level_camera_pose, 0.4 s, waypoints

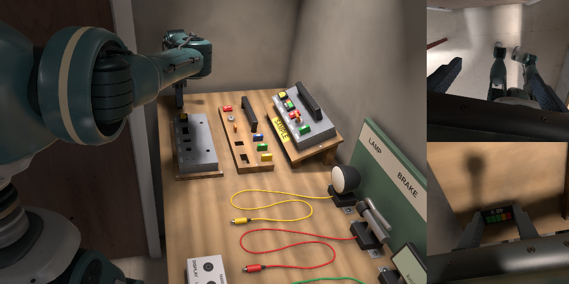R -105 621 1041, 0 100 0, 16 0 -99, 47. L -555 351 783, 0 100 0, 99 0 -14, 110. Base. Camera 650, 1 61 79, 100 -2 0
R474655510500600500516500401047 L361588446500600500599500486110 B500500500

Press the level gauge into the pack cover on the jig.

R474648509501600500535500406037
